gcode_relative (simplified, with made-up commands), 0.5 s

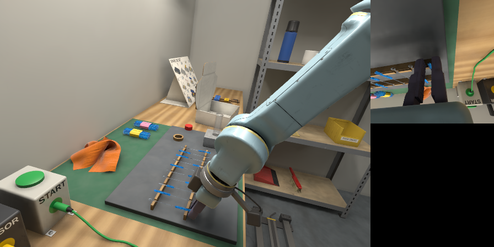R 480 4 34, 34 -1 -94, 1 100 -1, 11. Base. Camera 451 318 364, 20 -90 -39, -96 -25 10

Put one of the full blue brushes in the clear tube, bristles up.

G91 G1 X0.0 Y-1.5 Z-1.1 A0.0 B0.0 C0.0 S0.1
